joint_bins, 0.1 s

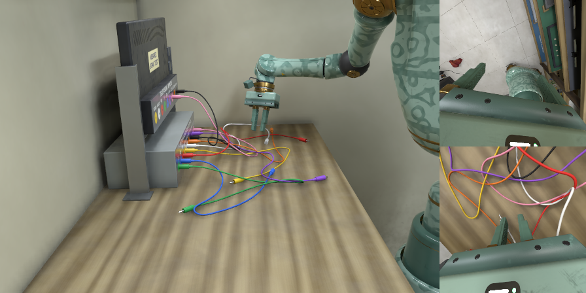R joints -40 20 76 84 103 -104 -47, 13 -643 835, 37 6 -93, 16 -99 0, 23. L joints 29 -13 13 98 56 -164 59, 461 242 885, 0 0 -100, 0 -100 0, 110. Torso joints 371. Base. Camera 1176 181 1230, -72 -62 -31, -64 77 -5

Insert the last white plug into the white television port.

128 127 128 128 129 127 123 52 128 128 128 128 128 128 128 255 128 128 128 128
